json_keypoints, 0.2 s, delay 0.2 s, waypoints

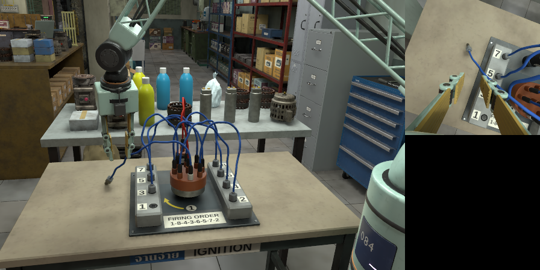R 767 -476 201, 3 -20 -98, -97 -23 2, 44. Base. Camera 675 586 655, -17 -92 -35, -99 17 3
{"arm": {"points": [763.2, -451.4, 318.8, 797.8, -468.6, 200.8, 735.5, -483.2, 202.0]}, "base": [0.0, 0.0, 0.000]}

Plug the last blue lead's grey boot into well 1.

{"arm": {"points": [799.5, -544.9, 281.0, 832.6, -538.4, 161.5, 776.0, -568.1, 161.3]}, "base": [0.5, 0.0, 0.000]}
